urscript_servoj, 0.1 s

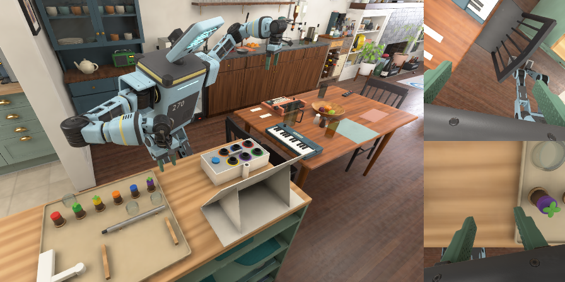R joints 93 84 -73 132 89 -92 59, 335 -374 116, 1 0 -100, -20 -98 0, 52. L joints 3 129 31 87 127 -100 16, 425 440 389, 0 0 -100, 0 -100 0, 110. Torso joints 464. Base. Camera 899 -830 756, -47 66 -58, 81 59 1
servoj([1.6308, 1.4721, -1.2778, 2.3062, 1.5610, -1.5973, 1.0338]) # right
rq_move(135) # right
servoj([0.0465, 2.2490, 0.5359, 1.5134, 2.2205, -1.7419, 0.2844]) # left
rq_move(0) # left
set_torso([0.464])
set_base([0.000, 0.000, 0.0000])

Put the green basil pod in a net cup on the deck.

servoj([1.5958, 1.6392, -1.2752, 2.2969, 1.5747, -1.5423, 0.8673]) # right
